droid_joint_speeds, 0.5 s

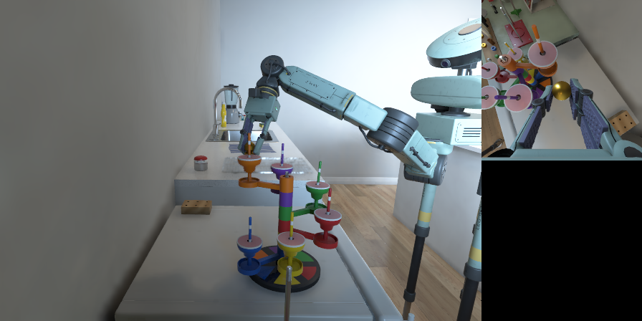R joints -47 114 72 73 108 111 -80, 830 183 1127, 28 50 -82, 87 -49 0, 28. Torso joints 604. Base. Camera 867 972 1292, -1 -97 -25, -100 1 0

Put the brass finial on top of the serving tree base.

[-0.42, 0.03, -0.11, 0.10, -0.05, 0.04, 0.04, 0.83, 0.000, 0.000, 0.000, 0.000]
